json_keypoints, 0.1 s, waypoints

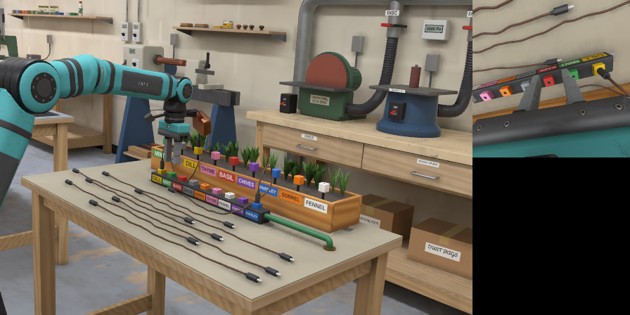R 873 49 110, -3 0 -100, 23 97 0, 36. Camera -398 -1068 505, 81 55 -22, 57 -82 6
{"arm": {"points": [876.2, 48.5, 230.4, 866.2, 21.7, 110.6, 878.9, 75.8, 110.3]}}

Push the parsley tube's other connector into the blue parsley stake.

{"arm": {"points": [845.5, 56.2, 163.5, 852.7, 25.3, 44.5, 866.8, 79.0, 44.4]}}
